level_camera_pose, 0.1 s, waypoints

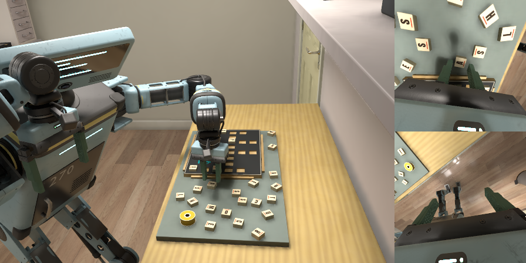R -306 370 618, 0 100 0, -47 0 -88, 110. L 1 649 982, -1 100 -2, -94 0 34, 36. Base. Camera 1505, -3 44 90, 100 7 0
R424592404500600500453500412110 L500662496499600498406500534036 B500500500

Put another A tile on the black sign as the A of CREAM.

L500666496499600498406500533036 B500500501
